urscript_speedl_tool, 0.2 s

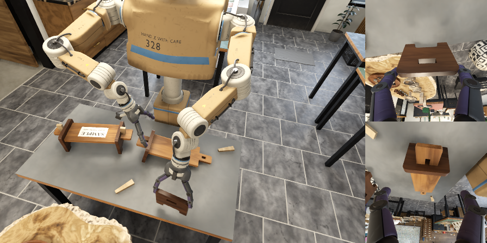R -111 703 592, 49 87 -7, 8 3 100, 126, tips 0 -83 141, 0 82 142. L -2 732 307, -16 91 -40, 92 -1 -38, 120, tips 0 73 146, 0 -64 147. Base. Camera 872, 4 73 68, 100 -5 0

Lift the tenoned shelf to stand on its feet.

speedl(in_tool([0.004, -0.001, -0.002, 0.00, 0.00, 0.00]), a=5) # right
rq_move(1) # right
set_thumb([0.000, 0.000, 0.000]) # right
set_index([0.000, 0.000, 0.000]) # right
speedl(in_tool([0.000, -0.003, -0.006, 0.00, 0.00, 0.00]), a=5) # left
rq_move(43) # left
set_thumb([0.000, 0.000, 0.000]) # left
set_index([0.000, 0.000, 0.000]) # left
set_base([-0.012, 0.020, 0.21])
